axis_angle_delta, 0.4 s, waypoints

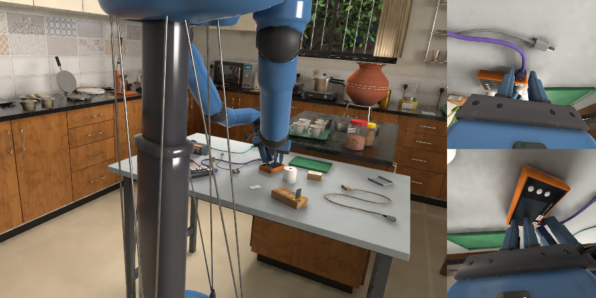R 606 120 39, 39 23 -89, -51 86 0, 14. L 614 188 24, 2 -43 -90, 100 1 2, 31. Base. Camera -649 -777 556, 67 68 -30, 72 -69 6

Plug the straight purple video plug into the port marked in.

right position: 0.0 0.1 1.0; rotation: -0.32 0.94 0.12 1.4; gripper: 1.4
left position: 0.2 0.4 0.5; rotation: -0.45 0.86 -0.22 0.5
base: 0.0 0.0 0.0
